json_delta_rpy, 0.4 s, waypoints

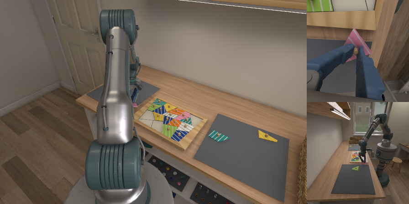R 551 271 908, -14 8 -99, -88 44 16, 12. Base. Camera -176 -191 1580, 72 30 -62, 38 -92 -1

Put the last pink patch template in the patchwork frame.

{"arm": {"position": {"x": -13.1, "y": -98.1, "z": -4.0}, "rotation": {"roll": -0.4, "pitch": 0.5, "yaw": -11.4}, "grip": 0.10}, "base": {"forward": 0.0, "left": 0.1, "turn_left": 0.0}}
